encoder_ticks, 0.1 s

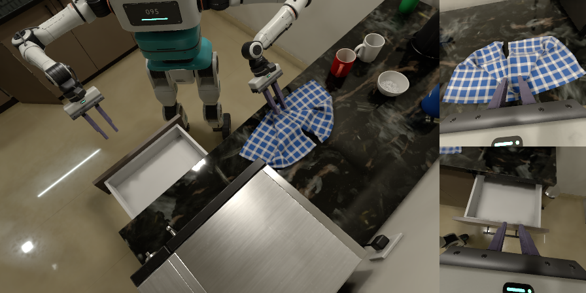R joints 80 55 -73 107 -96 70 7, 533 -175 1027, 35 36 -86, 71 -71 0, 34. L joints 105 93 -118 135 -139 82 94, 399 477 965, 44 44 -78, 71 -71 0, 29. Torso joints 401. Camera 1028 339 1900, -44 -9 -89, -4 100 -9
2963,2675,1213,3270,958,2844,2123,34,3243,3105,703,3582,469,2976,3116,29,401

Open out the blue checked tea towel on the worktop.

2963,2675,1213,3269,958,2844,2123,34,3263,3080,743,3466,562,2940,3014,28,401
